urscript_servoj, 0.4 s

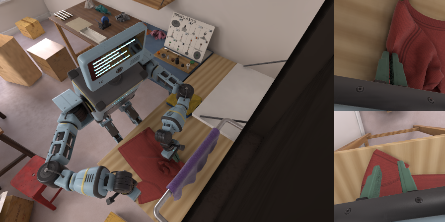R joints 124 50 -88 91 -89 94 -56, 563 -309 889, 0 -1 -100, -99 -13 1, 30. L joints 111 9 -89 86 -126 86 -96, 590 -7 804, 42 4 -90, 11 -99 0, 4. Torso joints 335. Base. Camera 848 -311 1854, -42 40 -81, 73 68 -4
servoj([2.1679, 0.8696, -1.5350, 1.5870, -1.5471, 1.6441, -0.9794]) # right
rq_move(184) # right
servoj([1.9427, 0.1630, -1.5525, 1.5039, -2.1909, 1.4957, -1.6678]) # left
rq_move(246) # left
set_torso([0.335])
set_base([0.000, 0.000, 0.0000])

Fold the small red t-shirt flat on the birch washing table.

servoj([1.9432, 0.2486, -1.5538, 1.5844, -2.1879, 1.4934, -1.6713]) # left
rq_move(243) # left
set_base([0.000, 0.000, -0.0001])
